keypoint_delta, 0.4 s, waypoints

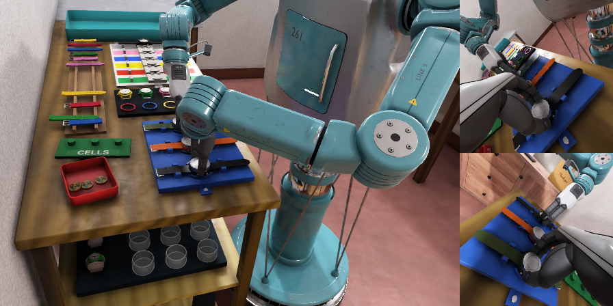R -73 461 785, 0 100 1, 16 1 -99, 37, tips 15 21 124, 24 73 125, 7 73 125. L -15 462 615, 0 100 0, 16 0 -99, 37, tips 15 -21 124, 24 -73 125, 6 -73 125. Base. Camera 1297, 6 57 82, 99 -11 0

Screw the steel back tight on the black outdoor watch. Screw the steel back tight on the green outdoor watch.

R499499501531501489471501505t500499500i500501500m500501500 L500499500469500509530500492t500501500i500499500m500499500 B500500500
